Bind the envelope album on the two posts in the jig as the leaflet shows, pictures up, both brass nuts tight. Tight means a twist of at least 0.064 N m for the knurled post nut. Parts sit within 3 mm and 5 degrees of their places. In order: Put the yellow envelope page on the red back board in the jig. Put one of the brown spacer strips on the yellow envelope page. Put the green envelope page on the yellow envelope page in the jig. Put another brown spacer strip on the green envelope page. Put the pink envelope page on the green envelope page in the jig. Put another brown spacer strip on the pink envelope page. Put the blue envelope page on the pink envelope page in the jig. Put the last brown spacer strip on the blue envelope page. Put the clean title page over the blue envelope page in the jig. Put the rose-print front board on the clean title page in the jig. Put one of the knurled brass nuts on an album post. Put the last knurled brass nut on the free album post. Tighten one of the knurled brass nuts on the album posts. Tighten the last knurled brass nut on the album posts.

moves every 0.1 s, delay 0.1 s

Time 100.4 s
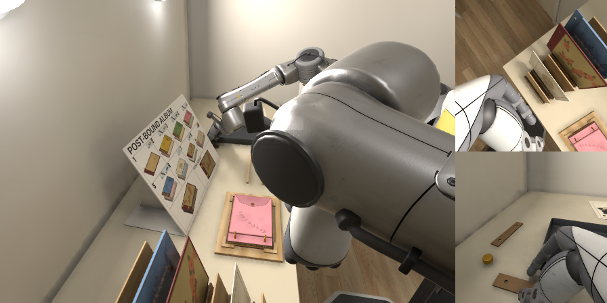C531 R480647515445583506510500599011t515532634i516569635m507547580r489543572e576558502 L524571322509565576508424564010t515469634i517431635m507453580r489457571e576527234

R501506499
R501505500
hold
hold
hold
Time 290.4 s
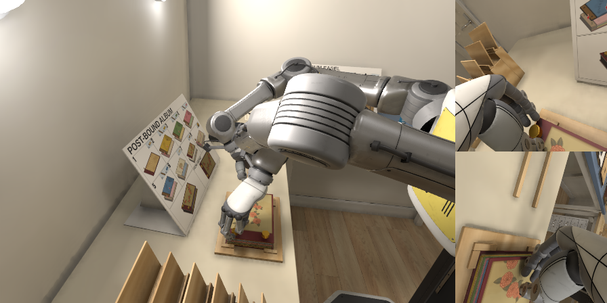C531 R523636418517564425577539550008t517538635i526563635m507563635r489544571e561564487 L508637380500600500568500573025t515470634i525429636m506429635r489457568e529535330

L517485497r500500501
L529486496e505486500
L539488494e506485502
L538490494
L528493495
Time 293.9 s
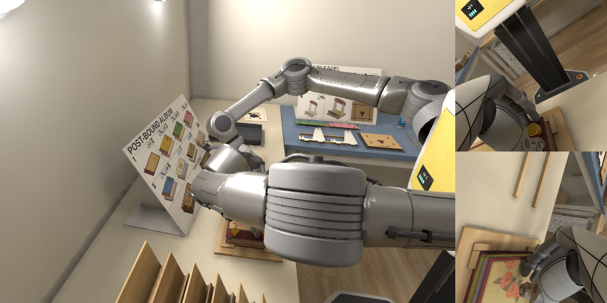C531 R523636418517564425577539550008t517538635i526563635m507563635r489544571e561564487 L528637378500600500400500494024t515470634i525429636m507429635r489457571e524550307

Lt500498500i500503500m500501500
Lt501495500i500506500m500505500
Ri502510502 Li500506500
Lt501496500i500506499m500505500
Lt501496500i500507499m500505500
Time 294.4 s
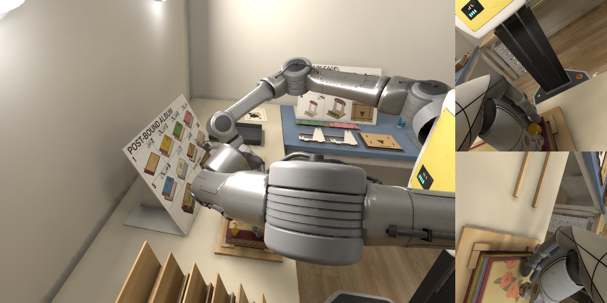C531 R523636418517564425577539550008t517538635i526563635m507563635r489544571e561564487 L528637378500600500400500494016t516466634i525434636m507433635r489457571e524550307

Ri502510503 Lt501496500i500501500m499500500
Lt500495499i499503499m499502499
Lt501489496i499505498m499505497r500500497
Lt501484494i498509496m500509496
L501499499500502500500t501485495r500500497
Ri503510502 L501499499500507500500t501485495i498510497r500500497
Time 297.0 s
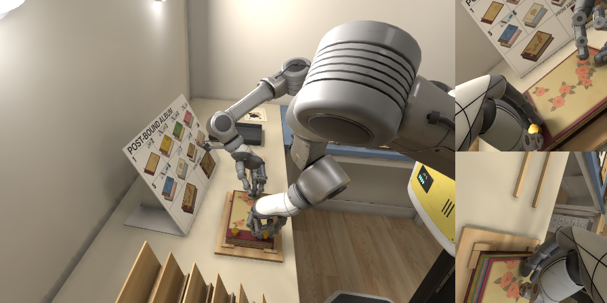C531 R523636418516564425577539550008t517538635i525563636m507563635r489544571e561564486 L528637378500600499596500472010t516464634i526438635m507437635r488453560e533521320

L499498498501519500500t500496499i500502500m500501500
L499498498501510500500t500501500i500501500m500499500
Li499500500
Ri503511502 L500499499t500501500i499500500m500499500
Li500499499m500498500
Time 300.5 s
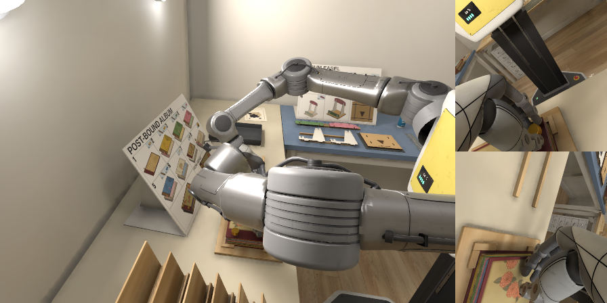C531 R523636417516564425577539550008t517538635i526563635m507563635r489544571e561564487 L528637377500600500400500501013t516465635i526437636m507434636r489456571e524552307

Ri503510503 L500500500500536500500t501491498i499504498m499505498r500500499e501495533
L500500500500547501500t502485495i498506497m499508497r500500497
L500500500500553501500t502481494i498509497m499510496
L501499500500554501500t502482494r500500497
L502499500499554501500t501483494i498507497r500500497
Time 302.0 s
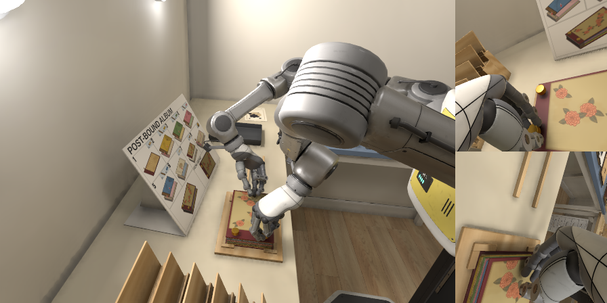C531 R523636418517564425577539550008t517538635i526562635m507563635r489544571e561564487 L528637378500600501595499531009t516464634i525440635m506436635r489454561e531527330

L500499496500552501500t500482494m500508497
Ri503511502 L499498496500544501500t500482494
L499498496500533501500t500485495i499504498m500506497
L498499496500521501500t500494499i500502500m500503499
L498499497501511500500t500501500i500501500m500500499
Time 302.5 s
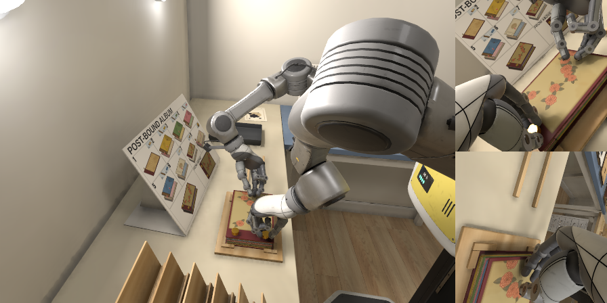C531 R523636418516564425577539550008t517538635i526563635m507563635r489544571e561564486 L529637378500600500589500454010t516464634i526439635m506436636r489453560e533520315

L498499497501505500500i499500500
Ri502511503 Lt500500499m500499500
Lt500500499i499500499m500499500
Lt500501499i500499499m500497500
Lt500503500i500494499m500495500r500501503
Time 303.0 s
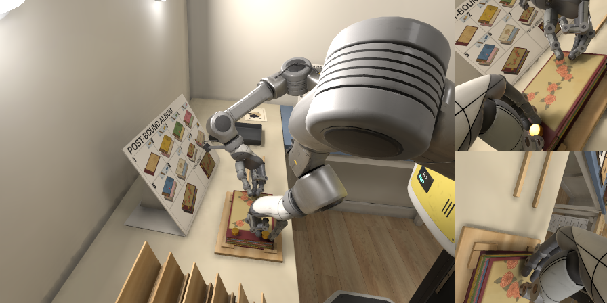C531 R523636418517564425577539550008t517538635i525563635m507563635r489544571e561564486 L528637377500600500586500448016t516467634i525436635m506435635r489453560e533519311

L501499499500499500500i500493500r500501505
L501499499500497500500r500501506
Ri503510503 L501499500500492500500t500499500i500498501r500501506
L501500500500485500500t500499500r500501505e499503514
L501500500500473500500r500502504
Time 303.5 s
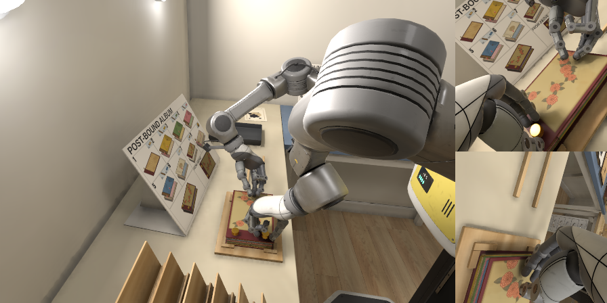C531 R523636418517564425577539550008t517538635i525563635m507563635r489544571e561564487 L528637377500600500589500454024t515470634i525429635m507430635r489455567e533520312

L501499500500459500500
L500500500500449500500e496516536
L500500500499446500500r500500501
L501500500499446500500
L501500500499445500500
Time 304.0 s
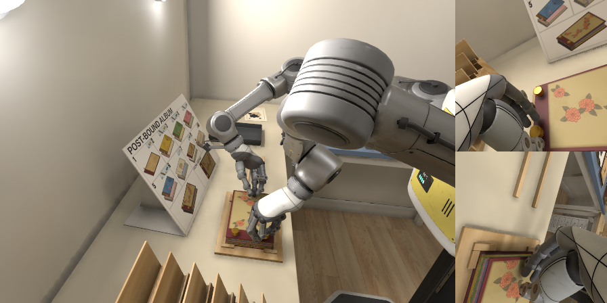C531 R523636418517564425577539550008t517538635i526562636m507563635r489544571e561564487 L528636377500600501592500539023t515469634i525430636m507430635r489456571e531526327

L501500500500445499500e496523516
L501501499500446499500
L500500499500446500500
L500500499500446500500
Ri503511502 L500500499500445499500
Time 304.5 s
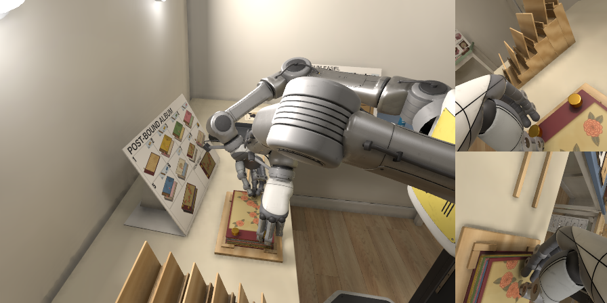C531 R523636418517564425577539550008t517538635i526562636m507563635r489544571e561564487 L528636377499600500514500599023t515469634i525430636m507430635r489456571e529538334

L500501499501445499500
L500501499501445500500e493519481
L500500499501446500500
L500499499501446499500t501496500i500504500m500503500
L500500498501445499500t501495500i500506500m500505500
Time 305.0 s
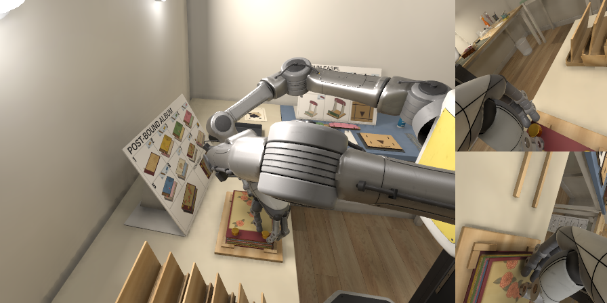C531 R523636418517564425577539550008t517538635i526563635m507563635r489544571e561564487 L528637378499600500422500562023t515469634i525430636m507430635r489456571e525548325

L500500498501450500500t501495500i500506500m500505500
L500500499501459500500t501495500i500506500m500505500
L500500499501474499500t500500499i500506500m501500500
L500500499501491499500t500496499i500502499m500502499
Ri502511503 L500500499501506500500t501489497i499504498m500505498r500500498
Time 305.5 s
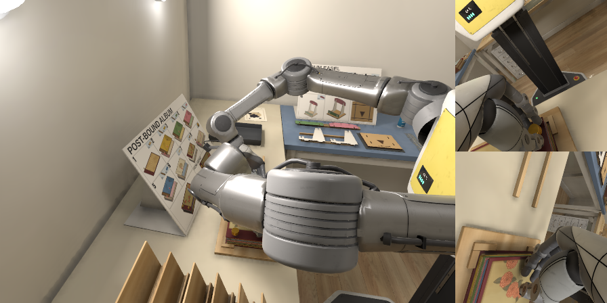C531 R523636418516564425577539550008t517538635i526563635m507563635r489544571e561564487 L528637377500600499400500496013t516465634i526437636m507434636r489456571e524553307

L500500500501518500500t502483495i498506497m499508497r500500497
L500499500501530500500t501485495r500500497
L501499500500543501500t501488496m500506497r500500497e501495539
L501499500500551501500t501487496m500507497r500500497
L501499500499553501500t501485495i499508497r500500497
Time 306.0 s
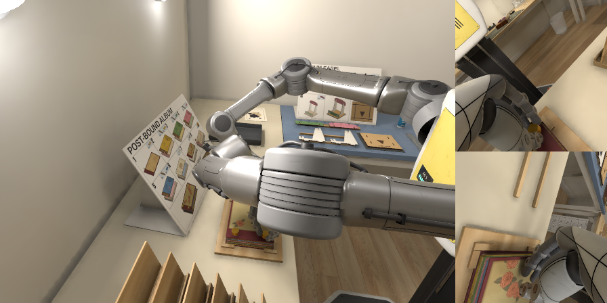C531 R523636418517564425577539550008t517538635i525563636m507563635r489544571e561563487 L528637378500600501412500548010t516463634i525437635m506435635r489456567e524552317

Ri503510502 L501499499499553501500t501484495m500508497r500500497
L501499499499554501500t501484494r500499497e508482529
L501498499499553501500t501484495m500507497r500499497
L501498498499553501500t501484495r500499497
L500499498499553500500t501484495
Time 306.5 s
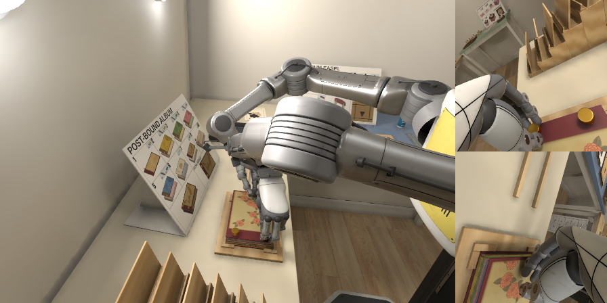C531 R523636418517564425577539550008t517538635i526562635m507563635r489544571e561564487 L528637378500600501494499600010t516463634i526438635m507436635r489455563e527543332

L500499498499553501500t501483494r500499498
L501498498500553501500t501483494i499506498e506476498
L500498498500553501500t501483494m500506497r500498499
Ri503511503 L500498498500553501500t501483494
L500498498500553500500t501483494
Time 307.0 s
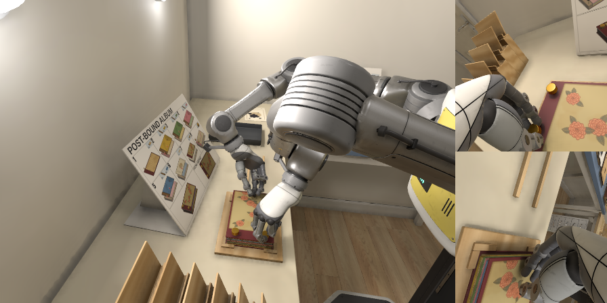C531 R523636418517564425577539550008t517538635i526562635m507563635r489544571e561564486 L528637378500600500575500566010t516464634i526439635m507437635r489454560e530531332

L499498498500552500500t501483494e503481471
L499498498500552501500t501483494
Ri502511502 L500498498501548501500t501483494
L499498498501538500500t501483495
L499498498501526500500t501490498i499503499m500503499e503491479
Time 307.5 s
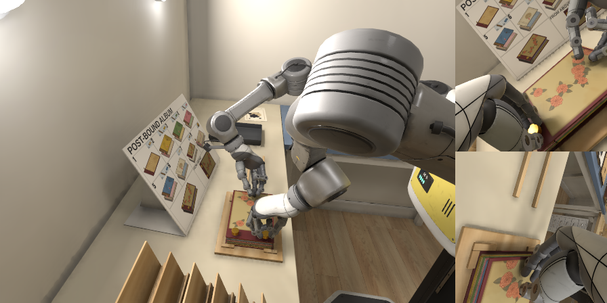C531 R523636418516564425577539550008t517538635i526563635m507563635r489544571e561564486 L528637378500600500595500467010t516464634i526439635m507437635r489453560e532522317

L499498498501515500500t500499500i500501500m500501500
L499498498501508500500t500501500i500499500m500499500
hold
Lt500500499i500499499m500499499
Lm500498500
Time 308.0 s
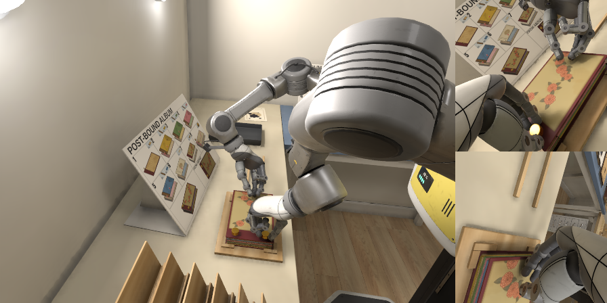C531 R523636418517564425577539550008t517538635i525563635m507563635r489544571e561564486 L528637377500600500585500448014t516467635i526437635m507436635r489453560e533520311

Lt500503499i500496499m500495500
Ri503510503 Lt499504499m500496500
Li499497500
L501500500500498500500t500500501i499497501r500502504
L501500500500495500500m500499501r500503507
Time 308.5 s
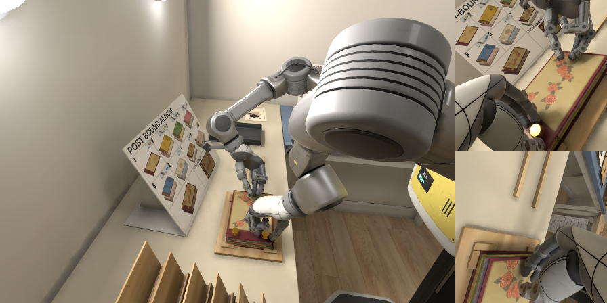C531 R523636418517564425577539550008t517538635i526563636m507563635r489544571e561564487 L528637377500600501586500449022t515471633i526432634m507431634r489453560e533520311

L501500500500489500500i500498501r500503507
L500500499500480500500m500499501r500501506
L500500500500466500500r500501504e497510526
L500499500500453500500r500500503
L501499500499447500500r500500502
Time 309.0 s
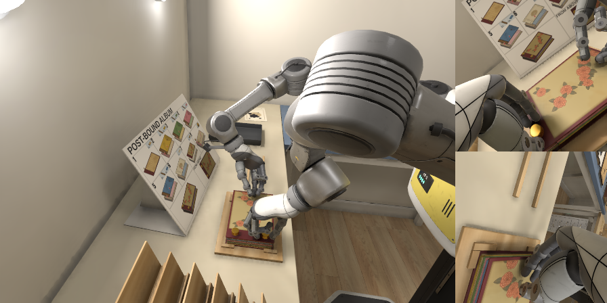C531 R523636418517564425577539550008t517538635i526563636m507563635r489544571e561564487 L528637377500600501599500488023t515469635i526430636m507430635r489457570e532522317

L501500500499445500500e497520534
L501500500499445500500
L501500500499446500500
Ri503511502 L501500500500446500500
L500500499500445500500
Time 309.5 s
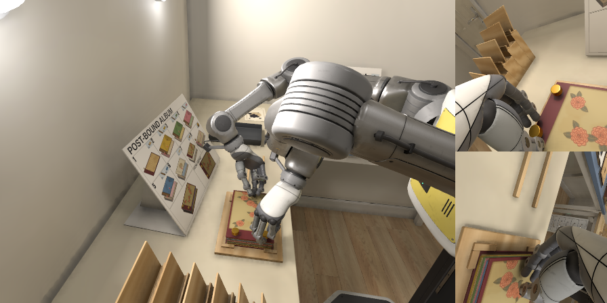C531 R523636418517564425577539550008t517538635i526562636m507563635r489544571e561564487 L528637378500600500561500579023t515469635i526430636m507430635r489456571e530533332

L500500499500446499500e494524501
L500500499500446499500
L500500499500446500500
L500501499501445500500
L500501499501445500500
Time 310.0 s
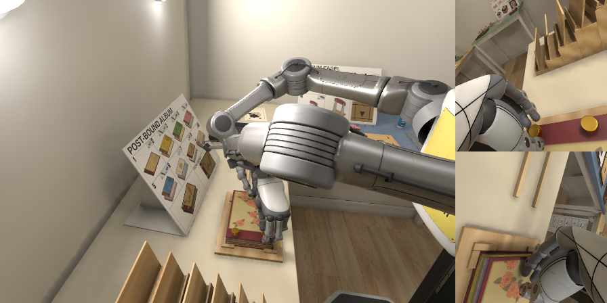C531 R523636418517564425577539550008t517538635i526563635m507563635r489544571e561564487 L528637378500600499473500596023t515469635i526430636m507430635r489456571e527545331

L500500499501445500500t500497500i500502500m500502500e494515470
L500500499501446500500t501494500i500506500m500505500
Ri503510503 L500499498501446499500t501494500m500505500
L499499498501454499500t501494500i500506500m500505500
L499500498501466500500t500499500i500506500m500506500
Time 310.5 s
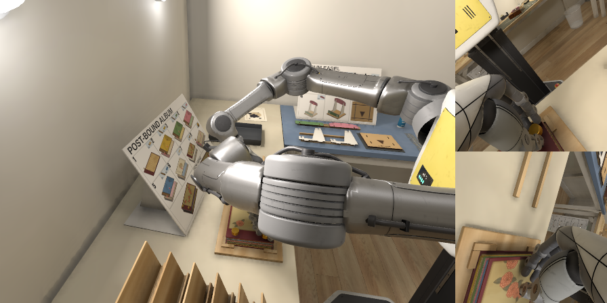C531 R523636418517564425577539550008t517538635i526563635m507563635r489544571e561564487 L528637378500600499402500518015t516466635i526435636m507434636r489456571e524553314

L500500499501483500500t501495499i499502499m500502499
L500500500501499500500t501489496i499504498m499506497r500500498
Ri502510502 L499500500501513500500t502482494i498505497m499508495r500500497
L500500500501524500500t502481493i499508497m499510495r500500497
L501500500501536500500t502482494r500500497
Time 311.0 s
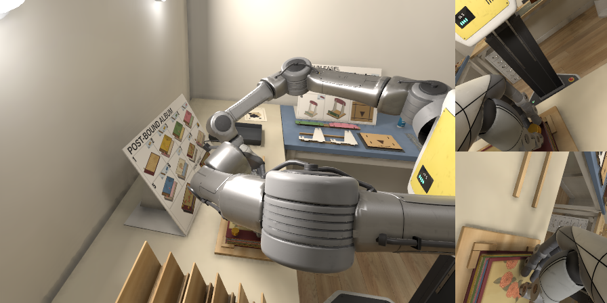C531 R523636418517564425577539550008t517538635i526563636m507563635r489544571e561564487 L528637377500600500400500505011t516463634i526437635m506435636r489456569e524554308

L501499500500547501500t501483494r500500497e502493540
L501499501499553501500t501483494i498506498r500500497
L501499500499554501500t501483494r500500497
L502499500499553501500t501483494r500499497
L502499499499554500500t501483494r500499497e508480527
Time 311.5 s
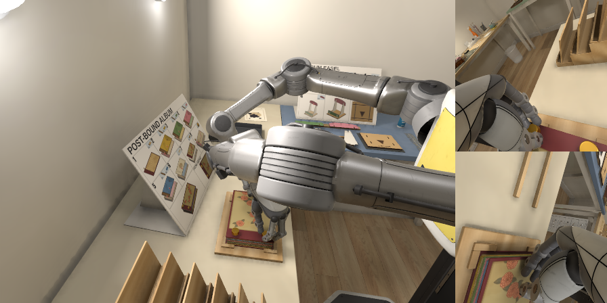C531 R523636418517564425577539550008t517538635i525563635m507563635r489544571e561564487 L528637378500600501446499584010t516463634i525439635m506436635r489456564e525550325

L502499499499554500500t501483494r500499497
L502498499500554501500t501482494r500499498
Ri503510503 L501498498500554501500t501482494
L501499498499553501500t501482494r500498499
L501498498499553501500t500482494
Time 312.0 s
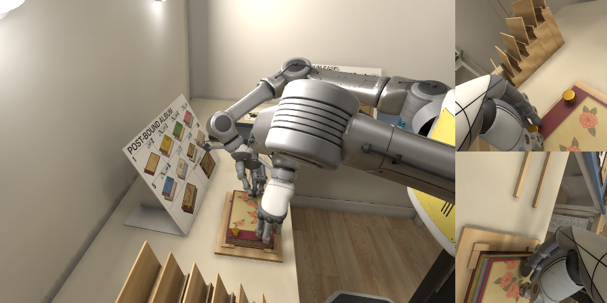C531 R523636418517564425577539550008t517538635i525563635m507563635r489544571e561564487 L528637378500600501534499594010t516463634i525439635m506436635r489455561e528538333

L501498497500553500500t500482494
L500499497500553500500t500482494e504478481
L500499497500553501500t500482494
Ri503511502 L500498497500554501500t500482494m500508497
L499498497500553501500t500482494
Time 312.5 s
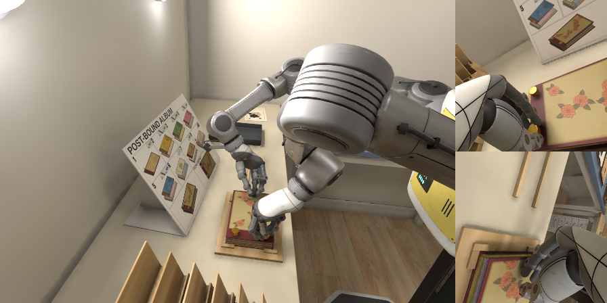C531 R523636418517564425577539550008t517538635i526562636m507563635r489544571e561564487 L528637378500600500598500522010t516464634i525439635m506436635r489453560e531527326

L499498496500544501500t500482494e503487467
L499498496500532500500t500485495i499504498m500506497e504489475
L498499497500521500500t500494499i500502500m500503499e503494483
Ri502511503 L498499497501512501500t500501500i500501500m500500499
L498498497501505501500i499500500
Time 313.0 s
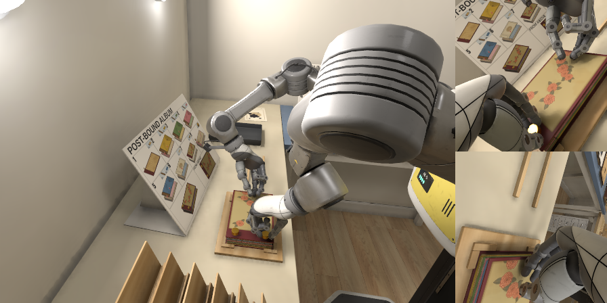C531 R523636418516564425577539550008t517538635i526563635m507563635r489544571e561564487 L528637378500600500587500450012t516465635i526438635m506436635r489453560e532521312

Lt500500499i499499500m500499500
Lt500500499i500499499m500498500
Lt500501499i500498499m500496500
Lt500503499i500495499m500495500r500501503
Lt500502500i500494500r500501505
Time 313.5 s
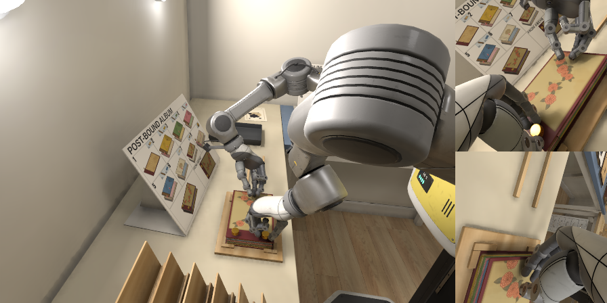C531 R523636418517564425577539550008t517538635i525563636m507563635r489544571e561564486 L528637377500600500586501449018t516468634i525435635m506433635r489453560e533521310

L501500500500498500500i500496501r500501506
Ri503510502 L501500500500494500500r500501506
L501500499500486500500t500499500r500501505
L501500499500476499500m501500500r500502504
L500499500500462500500e497511531
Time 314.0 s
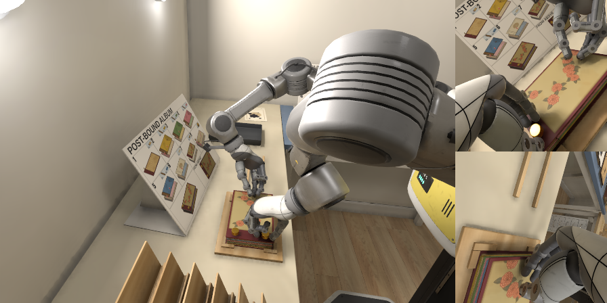C531 R523636418517564425577539550008t517538635i526563635m507563635r489544571e561564487 L528637377500600501593500463023t515469634i525430636m506430635r489455569e532522312

L500500500499450500500r500501502
L501500501499446500500
L501500500499446500500
L501500499499446500500e497521525
L501500499500445500500
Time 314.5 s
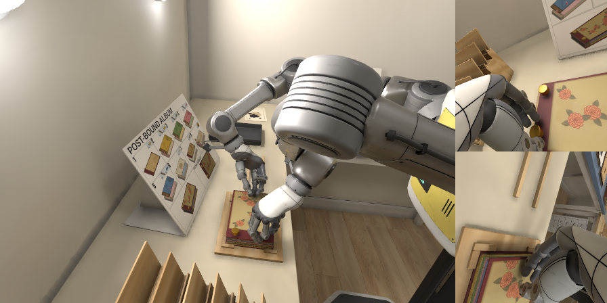C531 R523636418517564425577539550008t517538635i526563635m507563635r489544571e561564486 L528637377500600500585500553023t515469634i525430636m507430635r489456572e530530328

Ri502510503 L501500500500445500500
L500501500500446499500
L500500499500446499500
L500500499500445500500e494523494
L500500499500445500500
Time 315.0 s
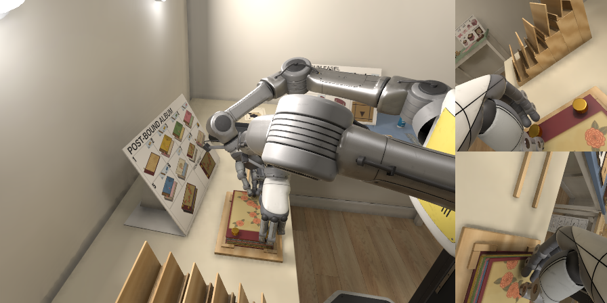C531 R523636418516564425577539550008t517538635i525562636m507563635r489544571e561564487 L528637378500600500497500600023t515469634i525430636m507430635r489456572e527543332

Ri503510503 L500500498500446499500
L500501498501445499500
L500501498501445500500t500498500i500503500m500502500
Ri503511502 L500500498501445500500t501496500i500505500m500504500e496511462
L499500499501449500500i500505500m500504500
